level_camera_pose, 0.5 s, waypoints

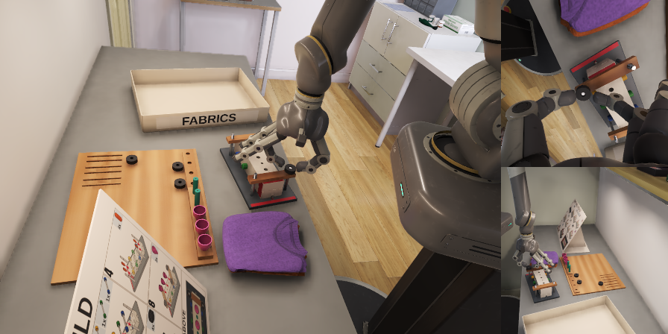R 165 503 642, 0 100 0, -98 0 21, 27, tips 0 -26 158, 30 125 157, 0 24 160, -30 123 158. Camera 588, 9 62 78, 99 -14 0
R541626411500600500402500521027t500500500i500500500m500500500r500500500

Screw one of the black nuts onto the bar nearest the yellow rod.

R541626411500600500402500521017t500501500m500490500r500502499
